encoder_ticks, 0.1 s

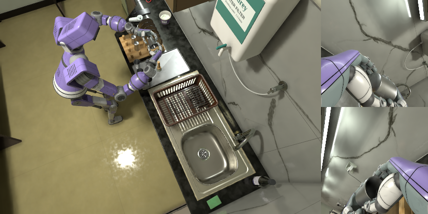R joints 50 14 -3 96 81 -55 39, 585 -61 1091, 1 100 -1, 100 -1 0, 46, tips 15 15 124, 24 77 125, 6 76 125, -10 43 56. L joints 79 42 -66 96 138 -5 17, 587 -14 1090, 0 -100 0, -100 0 0, 64, tips 15 -7 125, 24 -86 125, 6 -86 126, -10 -40 66. Torso joints 448. Base. Camera 288 -969 2293, 12 33 -94, 92 -39 -2
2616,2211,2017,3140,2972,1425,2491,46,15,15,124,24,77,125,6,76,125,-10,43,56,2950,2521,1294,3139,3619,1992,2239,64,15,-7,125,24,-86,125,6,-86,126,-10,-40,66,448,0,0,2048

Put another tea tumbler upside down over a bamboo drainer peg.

2616,2211,2016,3140,2972,1425,2492,32,17,30,122,23,68,124,6,69,123,-10,43,56,2950,2521,1294,3138,3618,1991,2238,65,15,-7,125,24,-86,125,6,-86,126,-10,-40,66,448,0,0,2048
